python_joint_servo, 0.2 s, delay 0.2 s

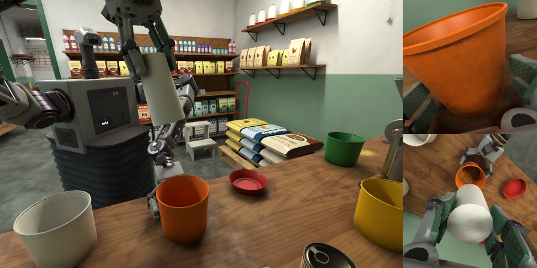R joints 132 50 -98 86 -74 104 -117, 586 -303 382, 26 -2 -96, 43 90 10, 53. L joints 100 -2 -121 88 4 -39 -64, 616 -285 31, 68 -66 -31, -70 -72 -1, 112. Torso joints 260. Camera 814 -614 369, -36 87 -33, 93 38 -2
right.servo_j([2.311, 0.864, -1.714, 1.496, -1.298, 1.818, -2.047])
right.gripper.move(0.053)
left.servo_j([1.750, -0.042, -2.106, 1.540, 0.064, -0.674, -1.120])
left.gripper.move(0.112)
torso.move(0.260)

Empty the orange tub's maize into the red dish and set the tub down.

right.gripper.move(0.046)
left.servo_j([1.738, -0.067, -2.105, 1.486, 0.071, -0.649, -1.125])
